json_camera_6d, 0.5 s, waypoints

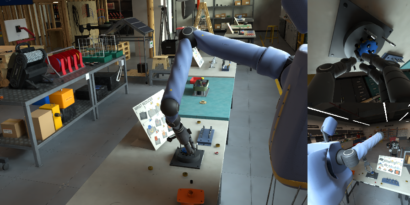R 209 260 1588, 42 66 62, -12 -64 76, 9, tips 0 -17 176, 15 16 177, -15 12 177. Base. Camera 871, -5 -94 -33
{"arm": {"position": [0.209, 0.260, 1.588], "rotation": [-0.898, 0.394, 0.195, -0.116, -0.640, 0.760], "gripper": 0.009, "thumb": [0.000, -0.017, 0.176], "index": [0.015, 0.016, 0.177], "middle": [-0.015, 0.012, 0.177]}, "base": [0.000, 0.000, 0.000]}

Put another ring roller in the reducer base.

{"arm": {"position": [0.207, 0.219, 1.584], "rotation": [-0.899, 0.389, 0.200, -0.109, -0.642, 0.759], "gripper": 0.012, "thumb": [0.000, -0.018, 0.176], "index": [0.015, 0.019, 0.179], "middle": [-0.015, 0.015, 0.177]}, "base": [0.000, 0.000, -0.001]}
